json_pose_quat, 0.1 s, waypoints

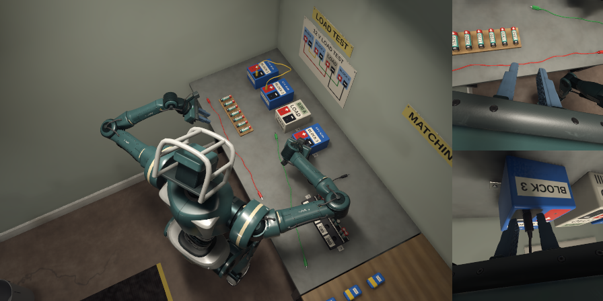R 564 -169 106, 72 -1 -69, 0 100 -1, 29. L 378 255 224, 43 -51 -74, -76 -65 0, 30. Base. Camera -229 -429 1471, 36 35 -87, 59 -81 -9
{"right": {"position": [0.564, -0.169, 0.106], "rotation": [0.392, -0.001, 0.920, -0.007], "gripper": 0.029}, "left": {"position": [0.378, 0.255, 0.224], "rotation": [0.152, 0.847, -0.391, 0.326], "gripper": 0.030}, "base": [0.000, 0.000, 0.000]}

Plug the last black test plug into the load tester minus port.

{"right": {"position": [0.553, -0.169, 0.121], "rotation": [0.391, -0.002, 0.920, -0.006]}, "left": {"position": [0.378, 0.256, 0.224]}}
